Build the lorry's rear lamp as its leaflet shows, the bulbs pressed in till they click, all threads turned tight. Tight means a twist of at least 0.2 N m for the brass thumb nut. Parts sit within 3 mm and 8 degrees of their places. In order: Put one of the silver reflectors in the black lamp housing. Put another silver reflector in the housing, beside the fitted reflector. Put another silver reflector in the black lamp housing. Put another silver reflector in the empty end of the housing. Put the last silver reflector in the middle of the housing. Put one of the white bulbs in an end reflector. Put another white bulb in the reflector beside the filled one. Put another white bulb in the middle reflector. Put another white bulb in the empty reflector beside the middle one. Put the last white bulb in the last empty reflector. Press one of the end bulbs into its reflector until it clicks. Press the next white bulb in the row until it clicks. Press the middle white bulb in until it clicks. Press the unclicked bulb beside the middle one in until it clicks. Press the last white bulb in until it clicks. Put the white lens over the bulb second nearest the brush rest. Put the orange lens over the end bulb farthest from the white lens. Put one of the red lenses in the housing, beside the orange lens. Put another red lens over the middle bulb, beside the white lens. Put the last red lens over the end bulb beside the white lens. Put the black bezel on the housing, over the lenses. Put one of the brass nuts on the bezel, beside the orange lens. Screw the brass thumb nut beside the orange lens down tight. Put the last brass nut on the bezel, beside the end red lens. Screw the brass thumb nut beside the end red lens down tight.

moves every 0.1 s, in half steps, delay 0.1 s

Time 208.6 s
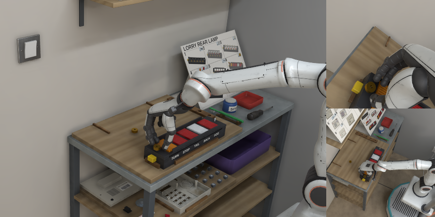C527 R515720622500600499426501568029t521541676i534592678m509591678r486557594l470556584e634625564

R466498463502500500500
R479498448
R498498444t503506499
R521498470t501502500
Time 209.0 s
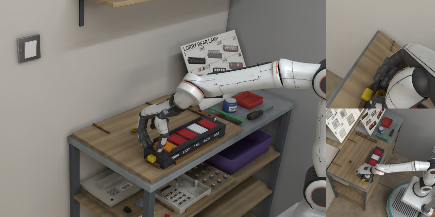C527 R509720615501600500426501567031t521540677i534592678m509592678r486557594l470555584e631626565

R536498500
R541500524t500499500
R544500538
R548502541m498491497
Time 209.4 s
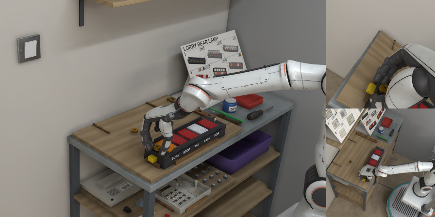C527 R515720614500600500426500567034t522541677i534592678m510600680r486557594l470555584e638625562

R544500540i499498500m499491497
R524502538i498491499m500497499
R495500531i498489498m500501500
R467500513t496500500i499493499m500502501
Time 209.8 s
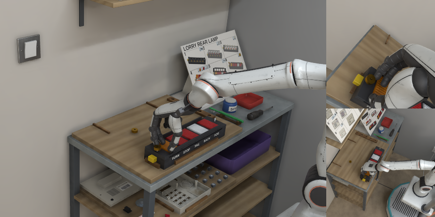C527 R521720621500600499426500568031t525541676i534595679m509590677r486557594l470555584e640625562

R451500493t496501500i499500500
R451498475i500502500
R460500462i501503500
R479498450t504504499
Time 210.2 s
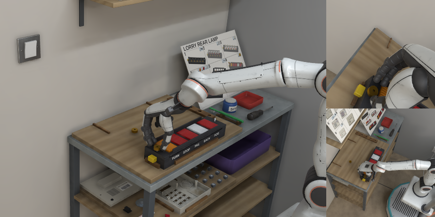C527 R511720619501600500426501568034t518536677i533591678m509592678r486557594l470555584e631626565

R499498446t504506499
R521498468t501502500
R534498501
R541498524t500499500
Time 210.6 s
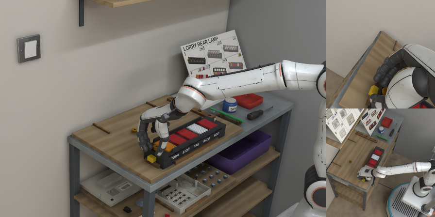C527 R512720611500600501426500568030t522542676i534592678m509594679r486557594l470555584e635625563

R544500540
R548502541m499491497
R544500540i499498500m500491497
R524502536i497491498m500498499
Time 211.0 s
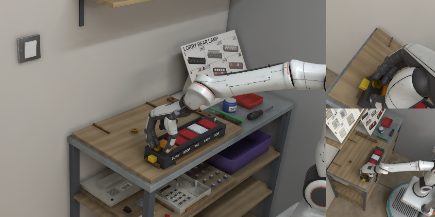C527 R520720618500600500426500567034t522541676i536601679m509592678r486557594l470555584e640625562

R493500529i498489498m500501500
R467500513t496500500i499493499m500502501
R451500495t496500500i500499500
R451498475t499500500i500502500
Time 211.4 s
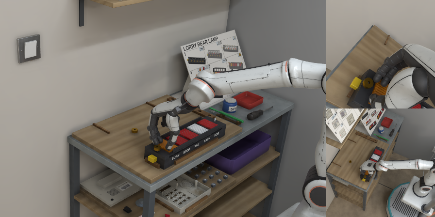C527 R518720623500600499426501568029t522541676i533590677m509592677r486557594l470555584e636625564

R460498464
R479498450t503504500
R501498448t503506500
R521498468t501502500
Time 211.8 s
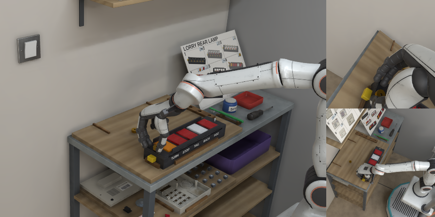C527 R509720615501600500426501568031t520539677i533592678m509592678r486557594l470555584e631626565

R534498499
R541498524t500499500
R544500540m499496499
R549502543m499490497
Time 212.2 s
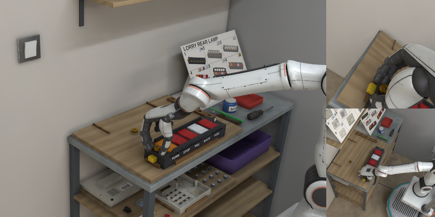C527 R514720613500600501426499567033t521541677i533592677m510600680r486557594l470555584e637625563

R544500540i500498500m499490497
R524504536i498491499m500498499
R495502529i499489499m500501501
R467500513t496500500i499493499m500502501
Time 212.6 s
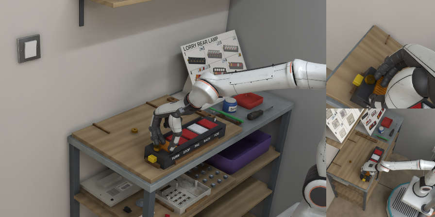C527 R521720621500600499426500568031t525541677i534595679m509590677r486557594l470555584e640625562

R451500495t496501500i500500499
R449500475i500502500m500501500
R462498464i500503501
R479496450t504504499
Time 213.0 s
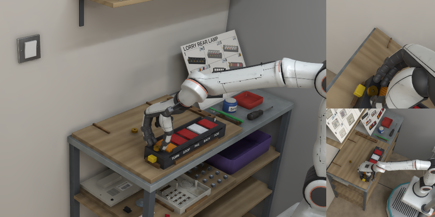C527 R513720620501600500426501568033t518537678i533591678m509591678r486557594l470555584e632626565

R499498448t504506498
R521498470t501502499
R536498498t500499500
R541498524
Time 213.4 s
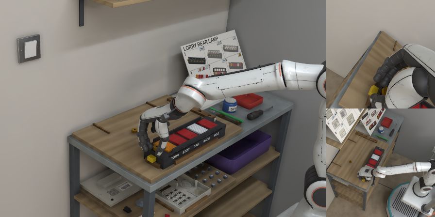C527 R511720611501600501426500568029t522542676i533592679m509593678r486557594l470555584e634625563

R544500540
R548502541m499491497
R544500540i500497499m499491497
R524502538i498491497m500497499
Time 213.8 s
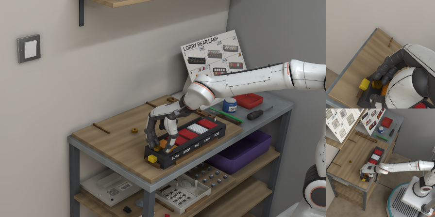C527 R518720617499600500426500567035t522541676i535600680m509593678r486557594l470555584e639625562

R495500531i498489497m500501500
R467500513t496501500i499493498m500502501
R451500495t495501500i500500501
R449498475t499501500i501502501
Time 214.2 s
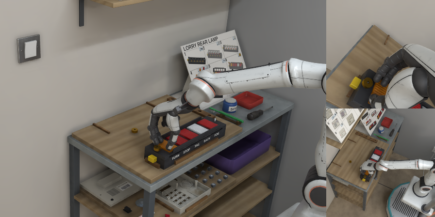C527 R516720622500600499426501568028t522541677i533589677m509592678r486557594l470555584e634625565

R462498464i501503501
R479498450t505504499
R499498446t505506499
R521498470t501502500
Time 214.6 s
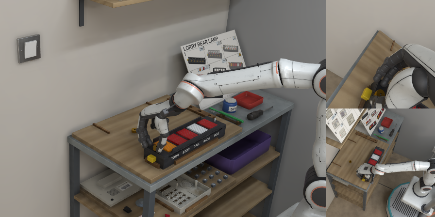C527 R509720613501600500426501568030t521540676i534592678m509592678r486557594l470555584e632625564

R536498500
R541500524t499499500
R544500538m500496499
R548502541m499491497
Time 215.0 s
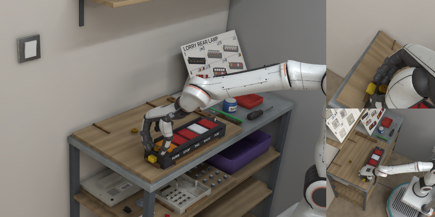C527 R514720613500600501426499567033t522541677i534592678m510600680r486557594l470555584e637625563

R544500540m500491497
R524502538i497491498m500498499
R497500530i497489498m500501501
R479500512i499494499
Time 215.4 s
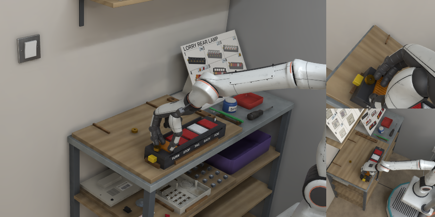C527 R521720621500600499426500568030t524541676i534595679m509590677r486557594l470555584e640625562

R471500495t496501500i501500500
R474498477i501502500
R481500470
R490498479
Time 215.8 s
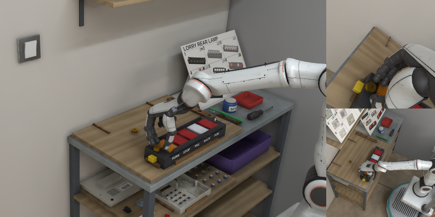C527 R515720619501600500426501568029t521541677i534591678m509592678r486557594l470555584e635625564

hold
hold
hold
R514498521
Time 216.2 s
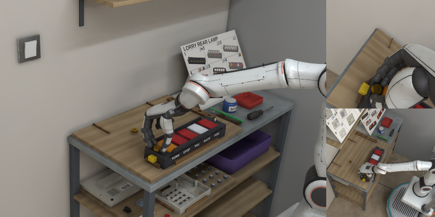C527 R514720618501600500426500568030t521541677i534592678m509592678r486557594l470555584e635625564

R522498538500498500500
R505498526
R482498498t501500500
R467498475m500502500
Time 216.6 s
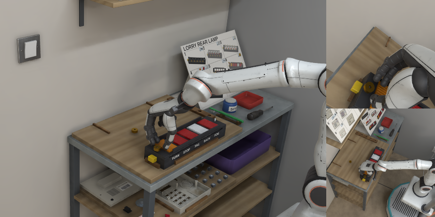C527 R516720623500600500426501567029t521541677i534592678m509591678r486557594l470555584e635625564

R468500463
R479498450
R499500446t503505499
R521498470t500501500
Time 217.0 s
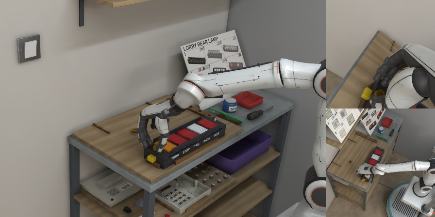C527 R510720615501600500426501567031t521540677i534592678m509593678r486557594l470555584e632626564

R534498501
R541500524
R544500538m499495499
R546502542m499490498
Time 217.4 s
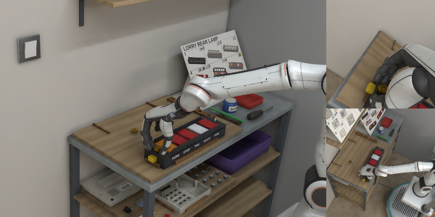C527 R515720613500600501425499566034t521541677i534592678m510600680r486557594l470555584e637625563

R544502540i499498500m500490498
R526506538i498493499m500498499
R497506530i498491499m500501500
R467504513m500503500
